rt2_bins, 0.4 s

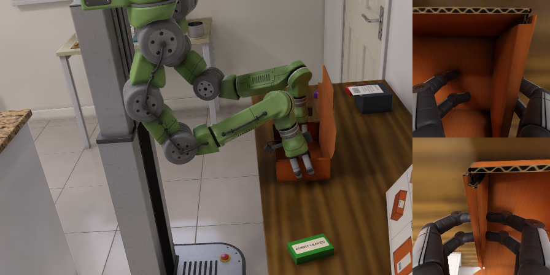R 452 -115 27, 31 -1 -95, 3 100 0, 13, tips 19 -14 127, 18 15 125, -18 14 126, -18 -14 126. L 450 95 11, 0 -4 -100, 3 100 -4, 70, tips 19 38 139, 18 -48 142, -18 -25 130, -18 38 140. Base. Camera 295 -1318 849, -10 87 -49, 99 6 -11

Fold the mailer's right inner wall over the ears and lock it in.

0 128 128 128 128 128 128 229 128 128 128 128 129 128 128 127 128 128 128 128 128 128 128 128 128 128 118 128 130 128 128 124 129 128 125 129 128 131 129 128 128 128
